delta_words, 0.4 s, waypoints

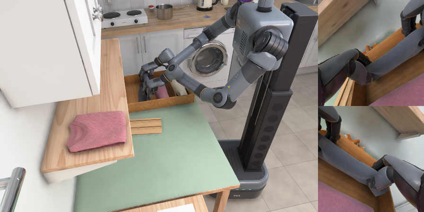R -131 814 1249, -30 95 -8, -94 -31 -17, 5, tips 18 37 123, 25 60 124, 6 58 124, -14 43 57. L -99 813 1089, -30 95 -2, 94 30 18, 10, tips 16 -35 123, 25 -61 124, 6 -62 123, -14 -43 57. Base. Camera 1699, -3 64 77, 100 5 0

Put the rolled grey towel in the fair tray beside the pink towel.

R right 8 down 4 away 2 tipaway 2 tipright 8 close 5t500508497i500495498m500496498r500500500 L right 9 down 5 away 2 tipaway 1 tipright 7 close 10t502489497i500506499m500504498r500501501 B500500500
